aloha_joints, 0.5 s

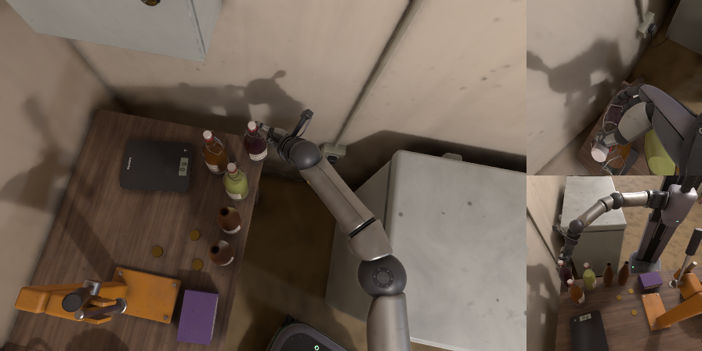R joints 105 64 61 42 107 42 -27, 610 -612 207, 96 -14 -22, -25 -27 -93, 41, tips 9 4 103, 13 79 105, 5 36 62, -9 34 55. Torso joints 699. Camera 416 -283 1037, 15 -24 -96, -85 -52 0
[1.831, 1.121, 1.057, 0.730, 1.871, 0.731, -0.480, 0.51, 0.009, 0.004, 0.103, 0.013, 0.079, 0.105, 0.005, 0.036, 0.062, -0.009, 0.034, 0.055, 0.699]

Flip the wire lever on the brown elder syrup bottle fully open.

[1.829, 1.135, 1.071, 0.708, 1.891, 0.743, -0.527, 0.78, 0.011, -0.013, 0.102, 0.013, 0.089, 0.104, 0.005, 0.036, 0.062, -0.009, 0.034, 0.055, 0.699]
